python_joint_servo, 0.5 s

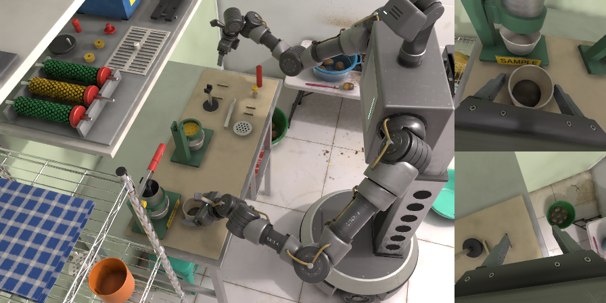R joints 47 10 30 71 -48 -107 32, 661 -455 104, 25 -8 -96, -29 -96 0, 86. L joints 41 42 -47 91 -35 -33 70, 680 272 54, 72 -27 -64, -35 -94 -1, 97. Torso joints 762. Base. Camera 379 970 1371, 13 -58 -80, -99 -12 -7
right.servo_j([0.817, 0.168, 0.527, 1.245, -0.832, -1.863, 0.557])
right.gripper.move(0.086)
left.servo_j([0.716, 0.724, -0.817, 1.582, -0.616, -0.579, 1.225])
left.gripper.move(0.097)
torso.move(0.762)
base.move(0.000, 0.000, 0.000)

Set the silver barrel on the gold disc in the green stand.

left.servo_j([0.717, 0.724, -0.817, 1.583, -0.618, -0.580, 1.227])
left.gripper.move(0.081)
